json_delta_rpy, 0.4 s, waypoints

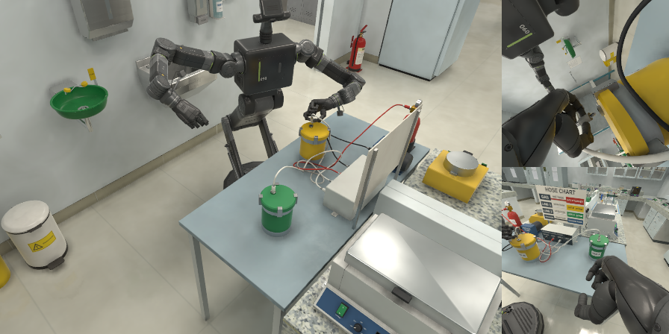R 399 -472 310, -18 49 -85, 94 34 0, 15, tips 18 26 107, 17 68 108, 6 44 75, -10 40 66, -21 39 59. L 443 31 210, 60 -75 -28, 79 61 4, 2, tips 18 -34 106, 19 -57 106, 6 -45 62, -10 -43 55, -22 -42 51. Base. Camera 1627 -799 1126, -70 31 -64, 40 91 0

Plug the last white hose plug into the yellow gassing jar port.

{"right": {"position": {"x": 0.2, "y": 0.4, "z": -0.2}, "rotation": {"roll": -0.3, "pitch": -0.5, "yaw": 0.3}, "thumb": {"thumb_x": -0.1, "thumb_y": 0.2, "thumb_z": 0.0}, "index": {"index_x": 0.0, "index_y": -0.1, "index_z": 0.0}, "middle": {"middle_x": 0.0, "middle_y": 0.0, "middle_z": -0.1}, "ring": {"ring_x": 0.0, "ring_y": 0.0, "ring_z": -0.2}, "little": {"little_x": 0.5, "little_y": 0.2, "little_z": -0.3}}, "left": {"position": {"x": 0.0, "y": -0.5, "z": 0.1}, "rotation": {"roll": 0.0, "pitch": -0.1, "yaw": 0.0}, "grip": 0.00, "thumb": {"thumb_x": 2.1, "thumb_y": -9.2, "thumb_z": -2.5}, "index": {"index_x": 3.5, "index_y": 12.2, "index_z": -9.0}, "middle": {"middle_x": 0.0, "middle_y": -0.3, "middle_z": -0.1}, "ring": {"ring_x": -0.2, "ring_y": 0.7, "ring_z": 0.4}, "little": {"little_x": 0.0, "little_y": 0.0, "little_z": -1.0}}}
